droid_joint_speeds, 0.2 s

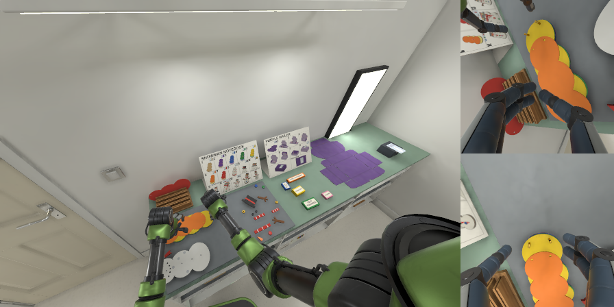R joints -25 16 77 -17 -56 -152, 586 -14 948, -1 0 -100, -100 -5 1, 81, tips 0 -50 145, 12 48 147, -12 48 147. L joints -6 -1 106 -3 -107 -18, 526 158 1000, 56 -21 -80, -72 34 -60, 5, tips 0 11 145, 12 -10 146, -12 -11 146. Torso joints 807. Base. Camera 115 -17 1819, 72 -16 -68, -21 -98 0

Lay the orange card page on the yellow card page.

[-0.26, 0.11, -0.24, 0.00, 0.13, 0.01, 0.36, 0.000, 0.000, 0.000, 0.000, 0.000, 0.000, 0.000, 0.000, 0.000, 0.12, 0.65, -0.48, -0.55, -0.14, -1.78, 0.94, 0.000, 0.011, 0.004, 0.000, -0.007, 0.004, 0.000, 0.004, 0.006, 0.000, 0.000, 0.000, 0.00]
